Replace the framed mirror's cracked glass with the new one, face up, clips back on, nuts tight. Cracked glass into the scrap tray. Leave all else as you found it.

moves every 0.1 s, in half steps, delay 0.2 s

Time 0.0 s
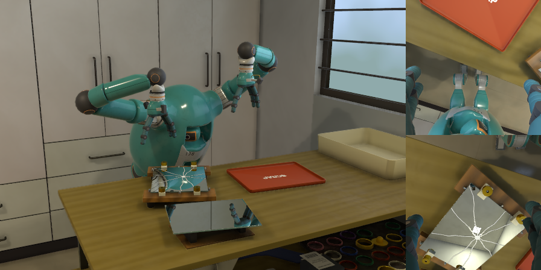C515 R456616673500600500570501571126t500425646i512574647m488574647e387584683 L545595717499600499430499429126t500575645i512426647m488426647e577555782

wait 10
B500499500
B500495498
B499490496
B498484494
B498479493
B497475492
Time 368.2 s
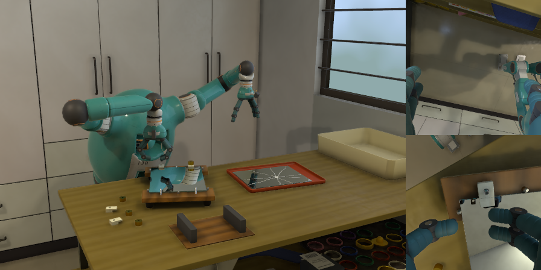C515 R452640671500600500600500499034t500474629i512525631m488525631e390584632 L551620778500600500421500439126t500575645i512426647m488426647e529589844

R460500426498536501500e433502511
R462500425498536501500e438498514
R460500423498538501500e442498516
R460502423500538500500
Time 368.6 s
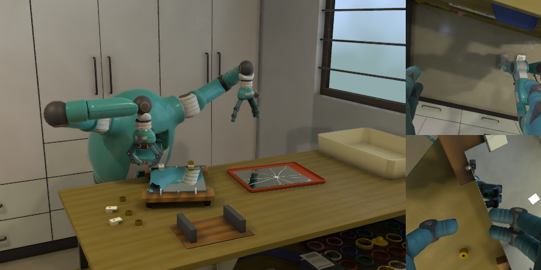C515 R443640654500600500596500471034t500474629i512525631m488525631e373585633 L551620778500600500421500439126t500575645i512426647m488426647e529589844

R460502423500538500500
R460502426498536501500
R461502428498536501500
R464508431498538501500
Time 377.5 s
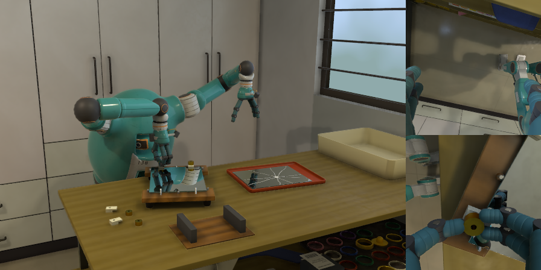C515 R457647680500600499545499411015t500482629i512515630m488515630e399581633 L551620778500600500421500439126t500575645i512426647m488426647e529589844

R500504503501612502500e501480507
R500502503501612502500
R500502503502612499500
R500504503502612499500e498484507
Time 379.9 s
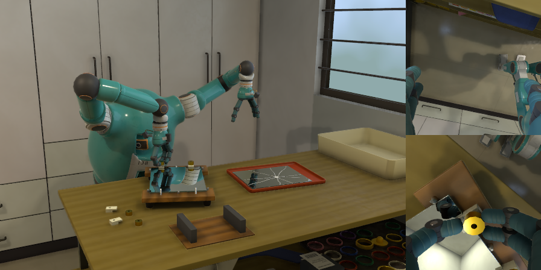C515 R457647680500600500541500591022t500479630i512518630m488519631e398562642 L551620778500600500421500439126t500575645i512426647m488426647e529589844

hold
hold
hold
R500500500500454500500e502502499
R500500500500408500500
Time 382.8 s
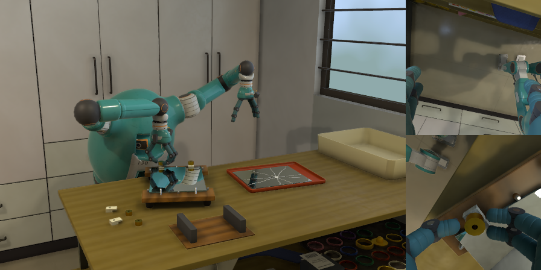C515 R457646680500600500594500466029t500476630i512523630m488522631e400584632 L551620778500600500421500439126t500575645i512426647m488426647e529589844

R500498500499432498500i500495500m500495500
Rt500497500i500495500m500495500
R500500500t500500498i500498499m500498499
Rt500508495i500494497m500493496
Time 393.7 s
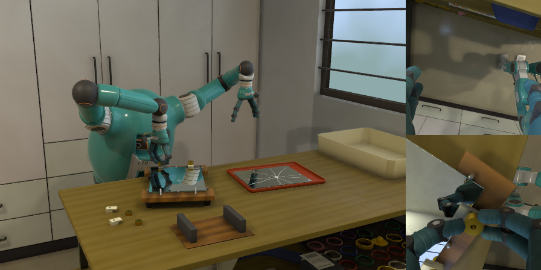C515 R456647680500600500444500583015t500482629i512513629m488516631e397567639 L551620778500600500421500439126t500575645i512426647m488426647e529589844

R504500502500614500500e505478515
R504500502502588499500t500504499i500498499m500496498
R504500499502542499500t500499500i500499500m500499500
R504500499500512500500t500498500i500502500m500502500
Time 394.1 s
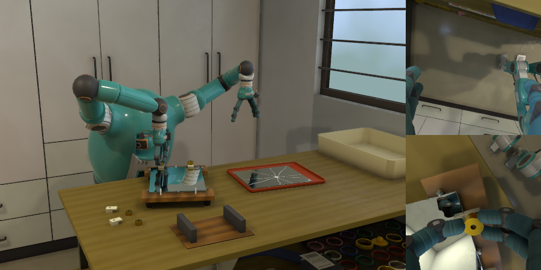C515 R456647680500600500523500597015t500482629i512513629m488516631e398563642 L551620778500600500421500439126t500575645i512426647m488426647e529589844

Rt500497500i500503500m500503500
Rt500496500i500504500m500504500
Rt500495501i500508501m500506500
Rt500497500i500508501m500504500
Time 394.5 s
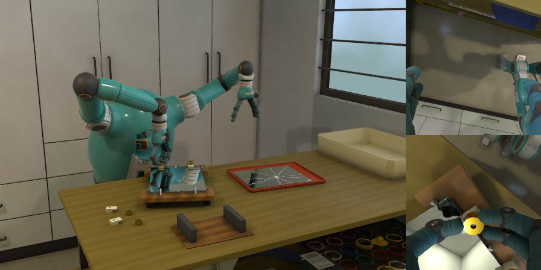C515 R457647680500600500542500591019t500480629i512514629m488517631e398562642 L551620778500600500421500439126t500575645i512426647m488426647e529589844

Rt500499500i500506501
Ri500502500
hold
hold
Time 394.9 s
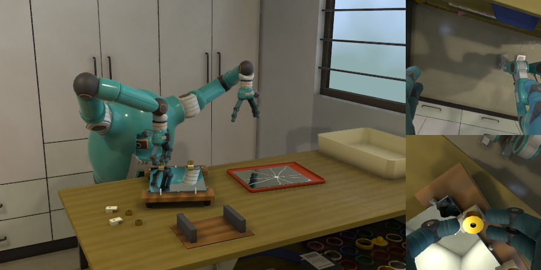C515 R457647680500600500541500591029t500476630i512522630m488522631e398562642 L551620778500600500421500439126t500575645i512426647m488426647e529589843

hold
R500500500500454500500
R498500501500408500500e499516490
R500500500500390500500
R500500500499388498500
R500500500499388498500e499518490
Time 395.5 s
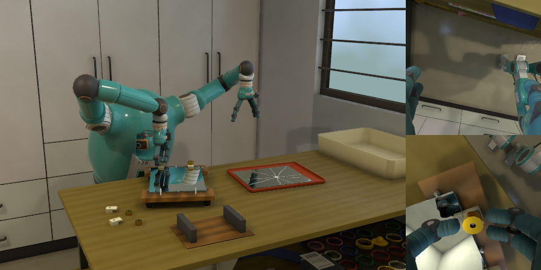C515 R457647681500600500510500600029t500476630i512522630m488522631e398564641 L551620778500600500421500439126t500575645i512426647m488426647e529589844

R500500500498388501500
R500500500498388501500
R500502500500388500500e501518492
R500500500499388498500i500500501
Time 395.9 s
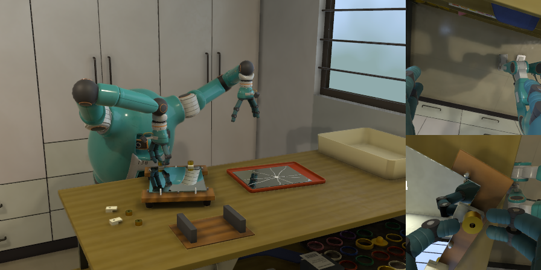C515 R457646681500600500433500574029t500476630i512522630m488522631e398568639 L551620778500600500421500439126t500575645i512426647m488426647e529589844

R498500501499388498500
R497500500498388501500
R499500498498390501500e502516493
R500500500500388500500
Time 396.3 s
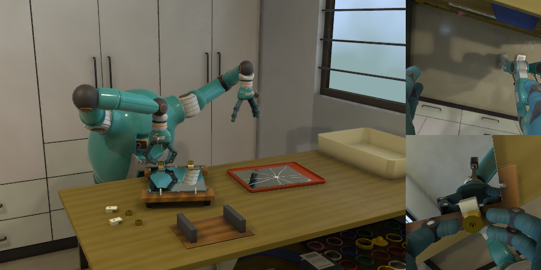C515 R457647681500600500400500500029t500476630i512522631m488522631e398572637 L551620778500600500421500439126t500575645i512426647m488426647e529589844

R500500500500388500500e500514494
R500502500499388498500
R500500500499388498500
R498500501500388500500e502514496
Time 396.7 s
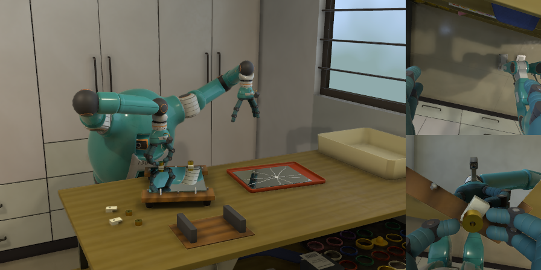C515 R456647680500600500432500427029t500476630i512522631m488522631e398576635 L551620778500600500421500439126t500575645i512426647m488426647e529589844

R500500500500388500500
R500500500498388501500
R500502500498388501500e503514495
R500500500500388500500
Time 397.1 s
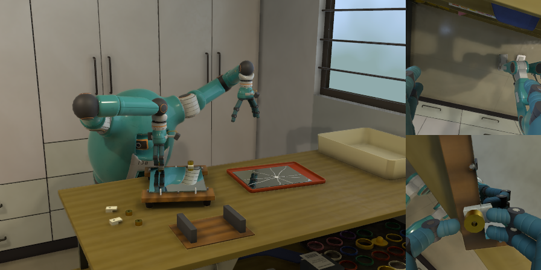C515 R456646680500600500508500400029t500476630i512522631m488522631e398579634 L551620778500600500421500439126t500575645i512426647m488426647e529589844

R500500500500388500500
R500500500500388500500e500516494
R500500500500388500500t500505500i500495500m500495500
R498500501499388498500
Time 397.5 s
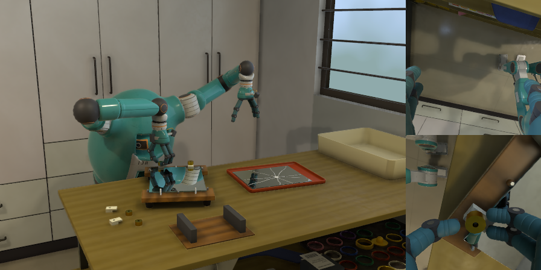C515 R456647680500600500579500439029t500476630i512522631m488522631e399583633 L551620778500600500421500439126t500575645i512426647m488426647e529589844

R498502501499394498500t500505500i500494500m500494500e503516497
R500500500500432500500t500503500i500494500m500494500
Rt500502500m500500499
Rt500503500
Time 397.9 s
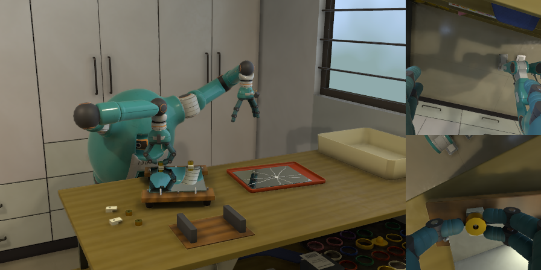C515 R456647680501600500599499515020t500481630i512518631m488518631e399587632 L551620778500600500421500439126t500575645i512426647m488426647e529589843

Rt500502498i500497498m500496498
R498500501500508500500t500507495i500493496m500490496
R500500500500546500500t500508494i500492495m500488495
R500500500500588500500e498484504
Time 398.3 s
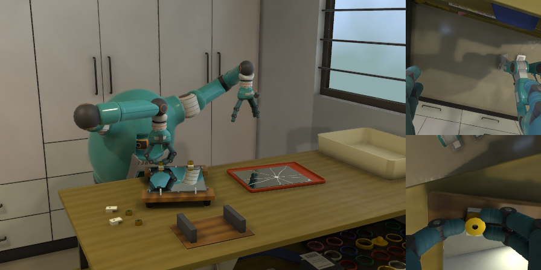C515 R456647680500600500597500525017t500482630i512515631m488518631e399587631 L551620778500600500421500439126t500575645i512426647m488426647e529589843

R499500498500608500500t500509495i500491495m500488495
R497500500501614502500e497480505
R496500498501614502500
R496500498501614502500
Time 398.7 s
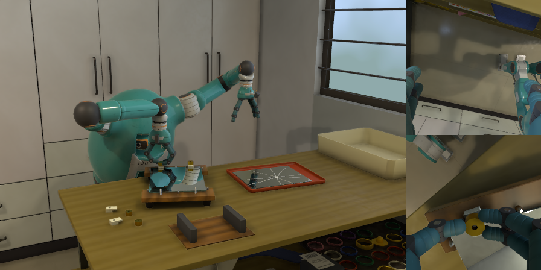C515 R457647681501600500596499473015t500483629i512514631m488517631e399585632 L551620778500600500421500439126t500575645i512426647m488426647e529589844

R496500498501612502500e497482505
R496500498501614502500t500508496i500492496m500489496
R494500500500612500500t500507496
R496500501500614500500i500493496m500490496e494480505
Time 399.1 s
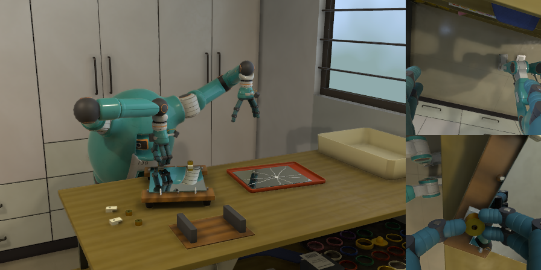C515 R457647680500600500545500411015t500483629i512514631m488517631e399581633 L551620778500600500421500439126t500575645i512426647m488426647e529589844

R496500501503614500500
R494500502503614500500e494478508
R494500502503614500500t500506496
R495500504501614502500t500506497m500491497
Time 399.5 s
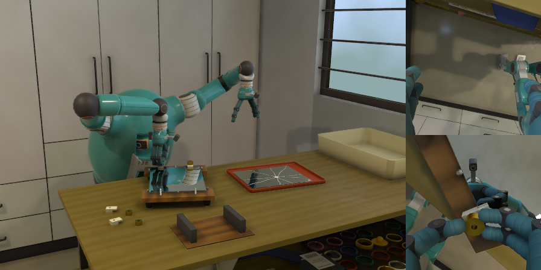C515 R457647680500600500465500406015t500483629i512514631m488516631e399578634 L552620778500600500421500439126t500575645i512426647m488426647e529589844

R495500504501612502500i500494497e498482507
R497500505502612499500m500492497
R498500504502612499500
R500500506502614499500e498478510
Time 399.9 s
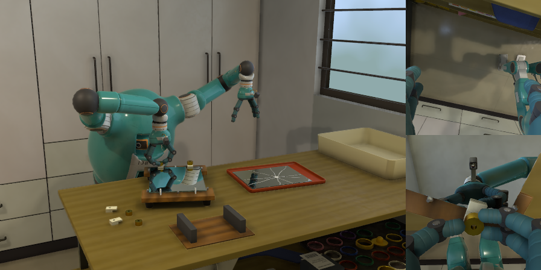C515 R456647680499600500407499463016t500482629i512513631m488516631e398574636 L551620778500600500421500439126t500575645i512426647m488426647e529589843

R500500506500614500500
R500500506500612500500
R501500504502614499500e501482510
R501500504502612499500
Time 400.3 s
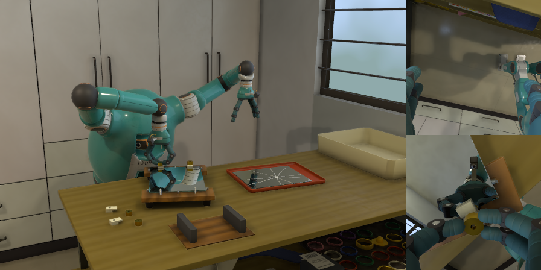C515 R456647680500600500410500543016t500482629i512513631m488515631e397570638 L551620778500600500421500439126t500575645i512426647m488426647e529589844

R503500503502612499500e502476514
R503500503500612500500i500496497m500494497
R504500502500612500500t500506497
R504500502500606500500t500505498i500497498m500495498
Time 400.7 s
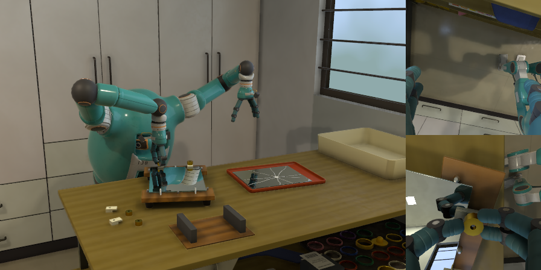C515 R456647680500600501472499596015t500482629i512513631m488515631e397566640 L551620778500600500421500439126t500575645i512426647m488426647e529589844

R504498502500568500500t500502499i500499499m500498499e503484510
R503498500499526498500t500499500i500501500m500501500
Rt500498500i500502500m500502500
R503500500t500497500i500504500m500504500
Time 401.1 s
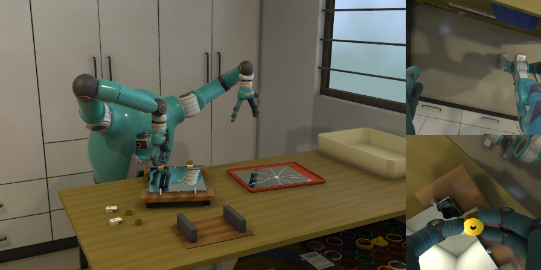C515 R456647680500600500539500592016t500481629i512513630m488515631e397563642 L551620778500600500421500439126t500575645i512426647m488426647e529589844

Rt500496500i500505500m500505500
Rt500495500i500508500m500506500
Rt500497500
Rt500499500
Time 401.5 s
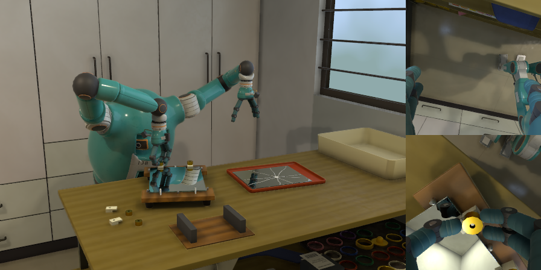C515 R456647681500600500541500591023t500478630i512516631m488519631e398562642 L551620778500600500421500439126t500575645i512426647m488426647e529589844

Rt500501500
Rm500500499
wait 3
R500500500500454500500
R500500500500408500500
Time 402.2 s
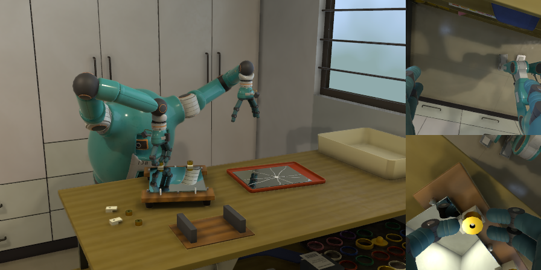C515 R456647681500600500541500591030t500476630i512523631m488523630e398562642 L551620778500600500421500439126t500575645i512426647m488426647e529589844

R500500500500390500500e499518490
R500500500498388501500
R500500500498388501500
R500500500498388501500e501520489
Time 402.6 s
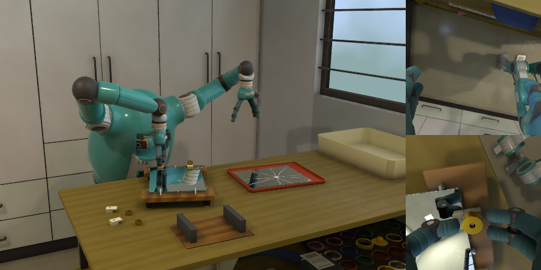C515 R456647680500600500489500599030t500476630i512523631m488523630e397565640 L551620778500600500421500439126t500575645i512426647m488426647e529589844

R500500500500386500500
R498500501500386500500e501516492
R500500500499388498500
R500500500497388500500
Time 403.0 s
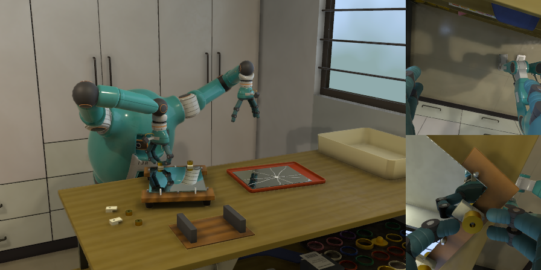C515 R456647681500600500419500559030t500476630i512523631m488523630e398570638 L551620778500600500421500439126t500575645i512426647m488426647e529589843

R497502500498388501500e502518493
R500502500500390500500
R500500500500388500500
R500500500500386500500e500514494
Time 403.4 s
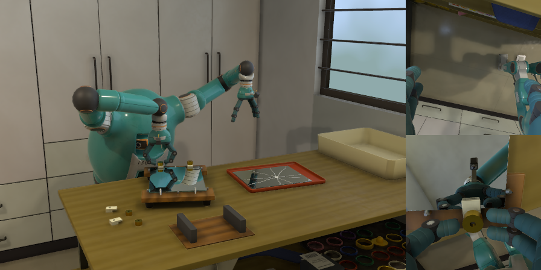C515 R456647680500600500402500480030t500476630i512523631m488523630e398573636 L551620778500600500421500439126t500575645i512426647m488426647e529589844

R500500500500388500500
R498500501499388498500
R498500501497388500500e502516493
R500500500498388501500
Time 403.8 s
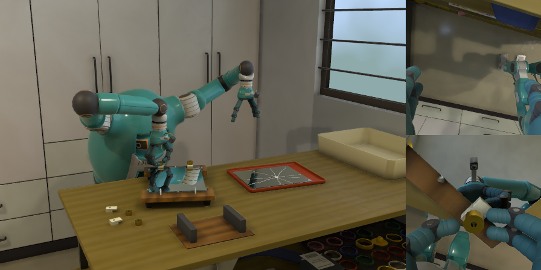C515 R456647680500600500448500414030t500476630i512523631m488523630e398577635 L551620778500600500421500439126t500575645i512426647m488426647e529589844

R500500500500386500500e503514497
R500502500500386500500
R500500500500388500500
R500500500500388500500e503514497
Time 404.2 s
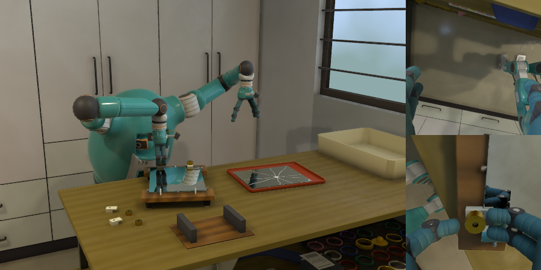C515 R456647681500600500528500404030t500476630i512523631m488523630e398581633 L551620778500600500421500439126t500575645i512426647m488426647e529589844

R500500500499386498500
R498500501499388498500t500504500i500496500m500496500
R497500500498388501500t500505500i500495500m500495500e500516494
R500502500498394501500i500495500
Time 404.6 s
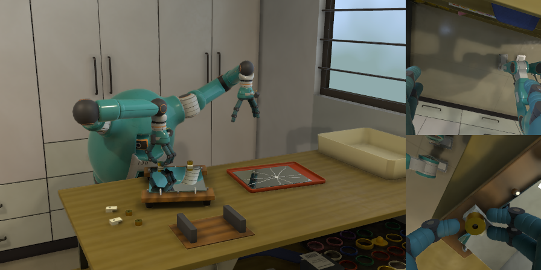C515 R456647680501600500590499457030t500476630i512523631m488523630e398584632 L551620778500600500421500439126t500575645i512426647m488426647e529589844

R500500500500434500500t500503500i500495500m500495500
R500500500500476500500t500503500i500495500m500495500
R500500500500496500500i500495500m500501500
Rt500501500i500495500m500501500
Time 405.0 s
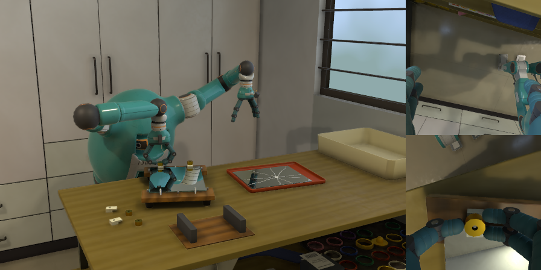C515 R456647680501600500597499524020t500481630i512517631m488518630e399588631 L551620778500600500421500439126t500575645i512426647m488426647e529589843

Rt500499499i500500499m500499499
R500500500500508500500t500505496i500496497m500493497
R500500500500546500500t500511494i500492495m500489495e500490503
R500500500500586500500t500512494i500490495m500488495
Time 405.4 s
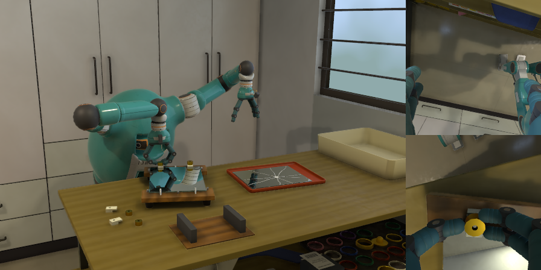C515 R456647680500600500597500525018t500481629i512514631m488518631e399588631 L551620778500600500421500439126t500575645i512426647m488426647e529589843

R499500498500606500500t500512493i500489494m500487494e497480505
R499500498500610500500t500511494i500490495
R497500497501610502500t500513493i500489494m500486493
R496500498503610500500t500514491i500487493m500484492e494482505
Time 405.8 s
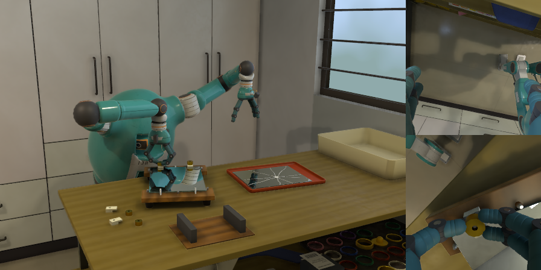C515 R456647681501600500593499464015t500483629i512513630m488517630e399585632 L551620778500600500421500439126t500575645i512426647m488426647e529589844

R496500498501610502500t500515490i500487492
R496500498501610502500t500516490i500485492m500482491
R494500500500610500500e494480505
R494500500502612499500
